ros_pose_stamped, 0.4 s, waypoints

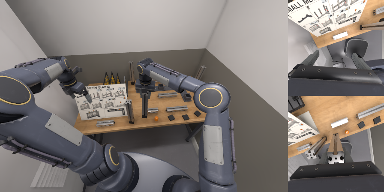R 472 155 330, 0 0 -100, 15 -99 0, 40. L 306 499 369, 0 0 -100, 0 -100 0, 110. Base. Camera 45 28 839, 63 20 -75, 31 -95 0
right_pose: {position: {x: 0.4720, y: 0.1549, z: 0.3304}, orientation: {x: 0.997, y: 0.074, z: 0.001, w: 0.002}}
right_gripper: {position: 0.0399}
left_pose: {position: {x: 0.3062, y: 0.4992, z: 0.3687}, orientation: {x: 1.000, y: 0.000, z: 0.000, w: 0.001}}
left_gripper: {position: 0.1100}
base: {forward: 0.0000, left: 0.0000, turn_left: 0.000}

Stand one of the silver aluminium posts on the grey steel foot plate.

right_pose: {position: {x: 0.4731, y: 0.1532, z: 0.3313}, orientation: {x: 0.997, y: 0.074, z: 0.000, w: 0.001}}
right_gripper: {position: 0.0001}
left_pose: {position: {x: 0.3073, y: 0.4974, z: 0.3691}, orientation: {x: 1.000, y: 0.000, z: -0.001, w: 0.000}}
base: {forward: 0.0546, left: -0.0359, turn_left: 0.072}
